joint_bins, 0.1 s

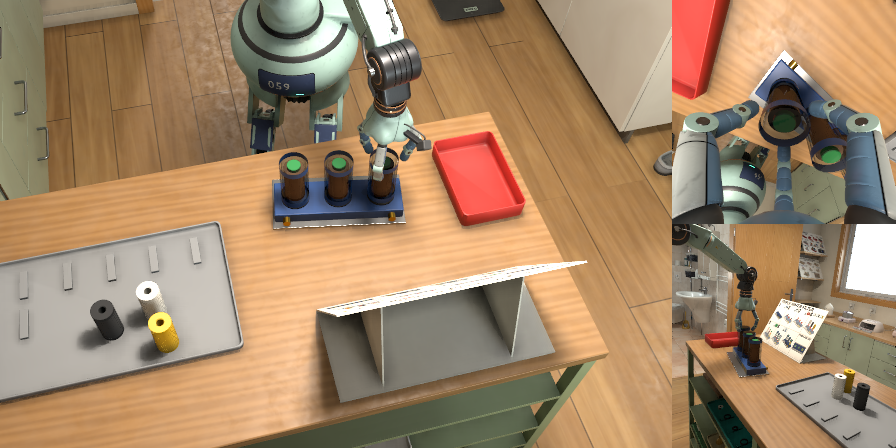R joints -30 25 86 -5 62 101, 461 263 152, 0 0 -100, 35 -94 0, 65, tips 0 -40 147, 35 20 147, -35 20 147. Torso joints 269. Base. Camera 1392 249 1276, -56 -5 -83, -10 99 1

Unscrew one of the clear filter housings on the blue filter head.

128 127 129 128 127 173 116 128 128 128 128 128 128 128 128 128 128 128 128 128
